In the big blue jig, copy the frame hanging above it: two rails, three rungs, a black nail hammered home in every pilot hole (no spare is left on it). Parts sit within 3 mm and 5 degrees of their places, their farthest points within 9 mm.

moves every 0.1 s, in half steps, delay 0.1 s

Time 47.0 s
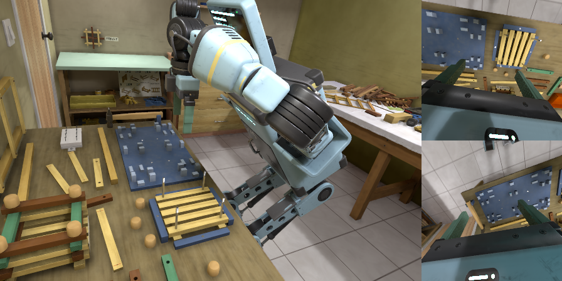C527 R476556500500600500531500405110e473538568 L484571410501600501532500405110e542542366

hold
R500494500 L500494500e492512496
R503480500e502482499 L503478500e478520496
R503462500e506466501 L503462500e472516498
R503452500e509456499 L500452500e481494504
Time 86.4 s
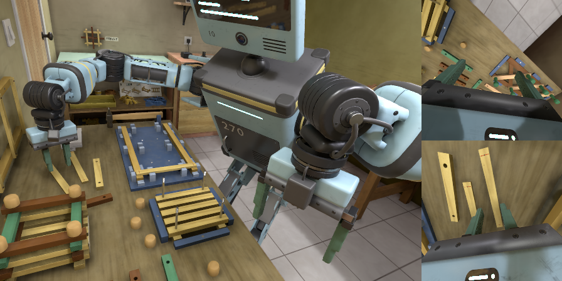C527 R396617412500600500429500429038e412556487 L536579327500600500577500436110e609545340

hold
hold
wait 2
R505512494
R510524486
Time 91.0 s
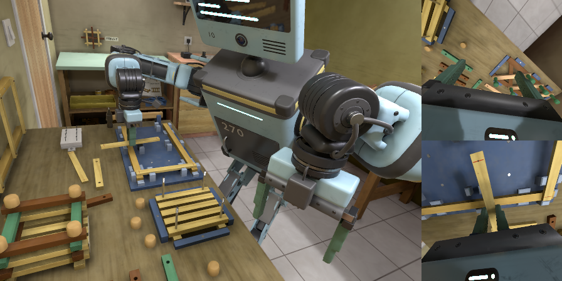C527 R442610449500600500554500416018e413555521 L536579327500600500577500436110e609546340

R520502518502482499500
R513500511502490499500
hold
hold
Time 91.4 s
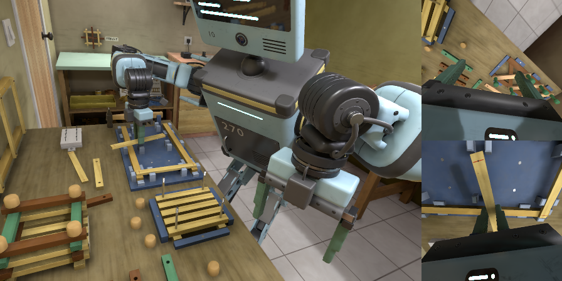C527 R446611452500600500564500423018e413555522 L536579327500600500577500436110e609546340

hold
B499498496
B495492483
B489484465
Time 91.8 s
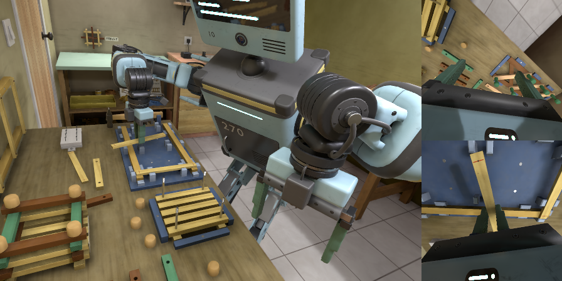C527 R446611455500600501562500422018e414555526 L533579328500600501575501434110e606546341

B484477449
R497500507497500500500 B482472440
B482472438
B483475445
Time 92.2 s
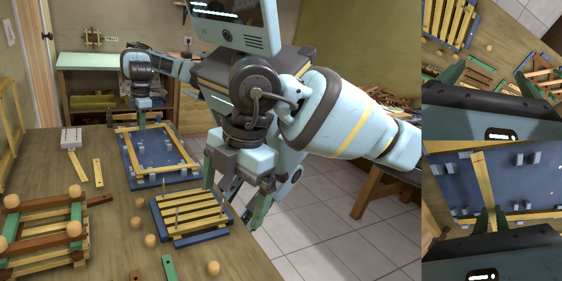C527 R440611487500600499548499412018e421555562 L505579347500600500563500422110e579546347

B487481457
B492488474
hold
R501500494503500500500
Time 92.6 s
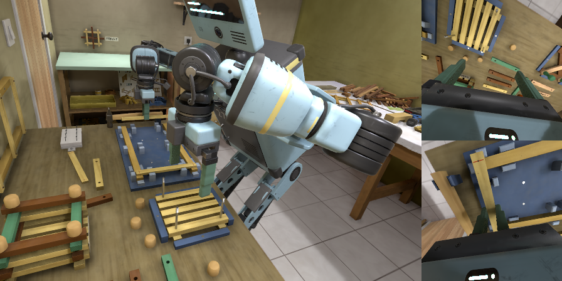C527 R440611504500600499540499408018e428555581 L492579359500600500556500417110e566546352

hold
hold
hold
R498500501
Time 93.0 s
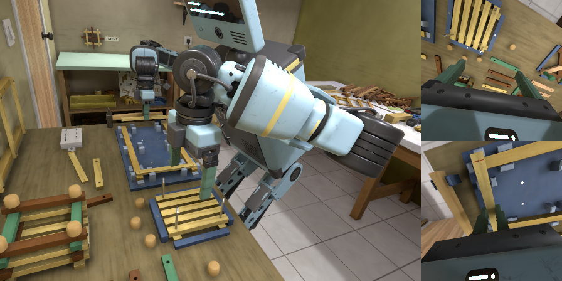C527 R440611503500600500540500409018e427555579 L493579358500600500556500417110e567546352

hold
hold
hold
R501508502
R501516502
